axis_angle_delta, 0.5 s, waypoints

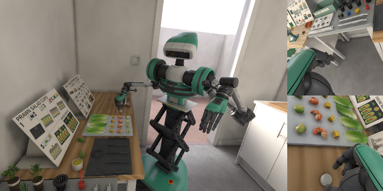R 256 -380 828, 0 0 -100, 97 23 0, 22, tips 15 21 124, 16 72 125, 6 44 75, -10 40 66, -21 39 59. L 371 386 1064, 0 0 -100, -100 0 0, 96, tips 15 12 123, 21 -106 124, 4 -106 125, -13 -107 122, -28 -104 102. Base. Camera 1052 570 1397, -71 -62 -33, -68 73 10

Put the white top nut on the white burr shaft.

right position: -0.2 0.1 -2.0; gripper: 2.2; thumb: 0.0 0.0 0.0; index: -0.1 0.0 0.1; middle: 0.0 0.0 0.0; ring: -0.1 0.0 0.0; little: 0.0 0.0 0.0
base: 0.0 0.0 0.0
